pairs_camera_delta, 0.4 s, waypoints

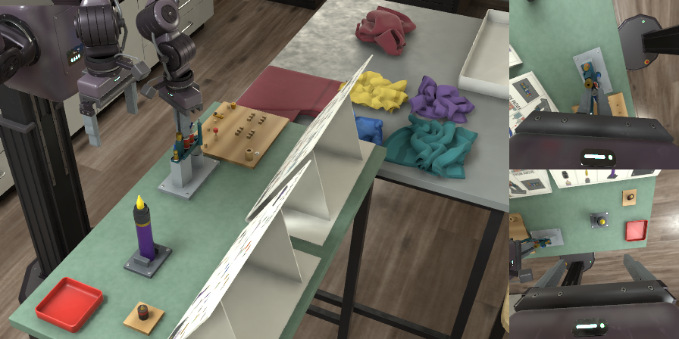R -272 -90 1243, 0 77 64, -44 57 -69, 110. L -170 -96 1522, 0 77 63, -65 -49 59, 10. Base. Camera 1047, 0 -77 -63

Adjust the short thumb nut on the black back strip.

R: position x=+0 y=+0 z=+0 | L: position x=+0 y=+2 z=+2 rotation rx=+0.0 ry=+2.9 rz=+2.4 grip=-10 | base forward=+0 left=+0 turn_left=+0.0
